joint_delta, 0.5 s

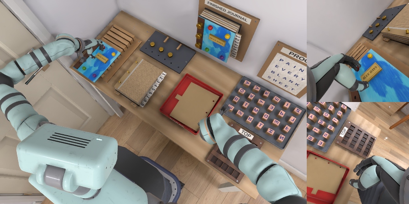R joints 133 74 -125 132 -88 59 -15, 393 -159 162, 29 64 -71, -28 -65 -71, 20, tips 13 23 104, 20 56 105, 5 56 105. L joints 20 92 -22 103 91 -51 34, 485 459 80, -1 -1 -100, -100 6 1, 42, tips 13 -12 104, 20 -67 105, 5 -67 105. Torso joints 242. Base. Camera 163 -223 1029, 24 29 -92, 54 -83 -12

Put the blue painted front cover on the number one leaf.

R500500500499500500499501t500499500i500500500m500501500 L493486495496480513490500t500500500i500500500m500500500 B500500500
